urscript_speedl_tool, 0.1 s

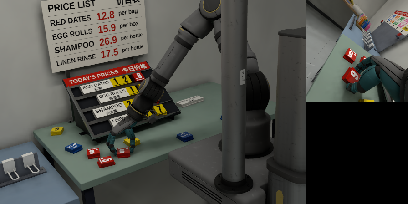R -135 559 1104, -1 100 0, -99 -1 -14, 38, tips 13 13 105, 18 63 106, 3 63 105. Base. Camera 574, -2 34 94, 100 7 0

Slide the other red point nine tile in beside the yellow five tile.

speedl(in_tool([0.000, 0.000, 0.000, 0.00, 0.00, 0.00]), a=5)
rq_move(183)
set_thumb([0.000, 0.040, 0.001])
set_index([0.000, 0.022, 0.001])
set_middle([0.000, 0.032, 0.001])
set_base([0.000, 0.000, 0.00])
